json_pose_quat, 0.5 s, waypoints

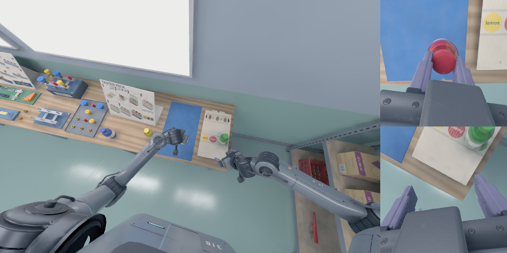R 367 -148 230, 28 25 -93, 67 -74 0, 94. L 428 124 178, 31 -3 -95, -12 -99 -1, 35. Base. Head 15 69. Camera 214 15 970, 35 10 -93, 27 -96 0
{"right": {"position": [0.367, -0.148, 0.230], "rotation": [0.069, -0.916, -0.352, -0.179], "gripper": 0.094}, "left": {"position": [0.428, 0.124, 0.178], "rotation": [0.006, 0.986, -0.059, 0.157], "gripper": 0.035}, "base": [0.000, 0.000, 0.000], "head": [0.269, 1.201]}

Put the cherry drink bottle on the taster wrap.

{"left": {"position": [0.500, -0.043, 0.167], "rotation": [0.039, 0.953, -0.258, 0.155], "gripper": 0.025}, "head": [0.271, 1.200]}
